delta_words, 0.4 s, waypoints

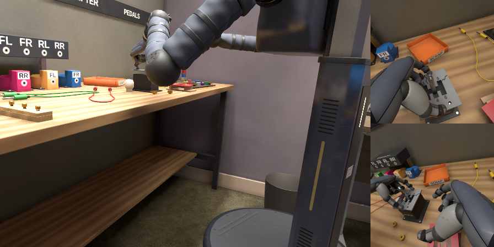R -35 -11 1230, -33 57 -75, -92 0 40, 53, tips 15 1 124, 15 93 125, 6 44 74, -10 40 66, -21 39 60. L -157 34 1124, 18 88 43, 92 0 -38, 48, tips 16 -5 125, 15 -91 125, 6 -44 63, -10 -42 56, -22 -42 51. Base. Camera 882, 1 22 97, 100 -7 0

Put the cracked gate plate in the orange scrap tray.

R right 0 tipaway 0 open 1i500500500m500500500r500500500l500500500 L up 42 tipaway 0 close 15t500482499i501518500m500500500r499498499l500500500 B500500500
